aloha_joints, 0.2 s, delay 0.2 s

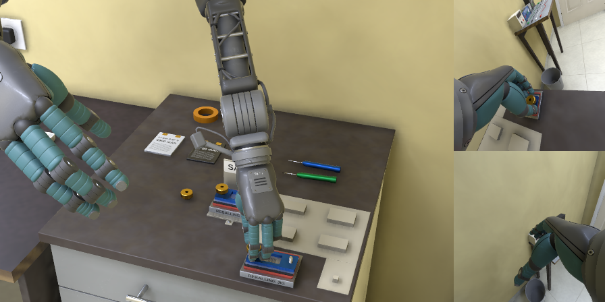R joints 89 41 -74 121 -139 86 -56, 571 -60 1243, 46 52 -72, 81 -58 10, 96, tips 15 -12 123, 21 106 124, 4 106 125, -13 107 122. L joints 59 73 -93 110 60 -27 14, 473 297 848, -1 0 -100, -83 56 1, 26, tips 15 -26 125, 24 -68 126, 6 -67 126, -10 -40 66. Torso joints 400. Base. Camera 966 -362 1547, -54 65 -53, 77 64 -1
[1.037, 1.281, -1.616, 1.914, 1.047, -0.479, 0.253, 0.27, 0.015, -0.026, 0.125, 0.024, -0.068, 0.126, 0.006, -0.067, 0.126, -0.010, -0.040, 0.066, 1.555, 0.719, -1.292, 2.105, -2.424, 1.492, -0.971, 1.00, 0.015, -0.012, 0.123, 0.021, 0.106, 0.124, 0.004, 0.106, 0.125, -0.013, 0.107, 0.122, 0.400, 0.000, 0.000, 0.000]

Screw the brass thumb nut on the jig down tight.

[0.871, 1.245, -1.463, 2.025, 0.486, -0.791, 1.125, 0.27, 0.015, -0.026, 0.125, 0.024, -0.068, 0.126, 0.006, -0.067, 0.125, -0.010, -0.040, 0.066, 1.555, 0.719, -1.292, 2.105, -2.424, 1.492, -0.972, 1.00, 0.015, -0.012, 0.123, 0.021, 0.106, 0.124, 0.004, 0.106, 0.125, -0.013, 0.107, 0.122, 0.400, 0.000, 0.000, 0.000]
